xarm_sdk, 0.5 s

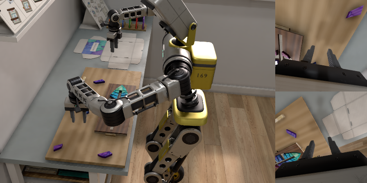R 389 -402 169, 0 0 -100, -29 -96 0, 45. L 492 165 84, 0 0 -100, 100 3 0, 43. Base. Camera 180 1257 1097, 3 -80 -60, -100 -6 3
right.set_servo_cartesian([389.4, -402.0, 169.5, -179.9, 0.0, -16.8])
right.set_gripper_position(350)
left.set_servo_cartesian([492.4, 164.9, 84.4, -179.9, -0.2, 91.8])
left.set_gripper_position(333)
base.move(0.0, 0.0, 0.0)

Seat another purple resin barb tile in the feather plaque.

right.set_servo_cartesian([389.4, -401.9, 169.4, -179.9, 0.0, -16.8])
left.set_servo_cartesian([551.8, 280.2, 76.8, -179.9, -0.1, 97.9])
base.move(-0.1, 0.0, 0.0)
